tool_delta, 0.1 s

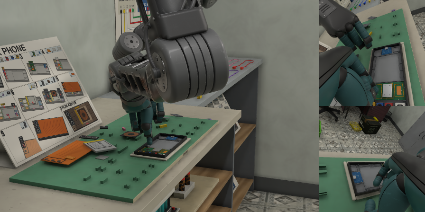R -21 367 1298, 5 100 3, 44 0 -90, 16, tips 17 25 106, 17 69 107, 6 43 74, -10 40 66. L -29 376 1171, 14 99 1, 4 0 -100, 0, tips 21 -44 81, 17 -47 124, 6 -43 75, -10 -40 66. Base. Camera 419, 0 24 97, 100 1 0

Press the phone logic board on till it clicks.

R491481499498500543501t500500500i500500500m500500500r500501499 L501498508499501509500t500500500i500499501m500500501r500500500 B500500500
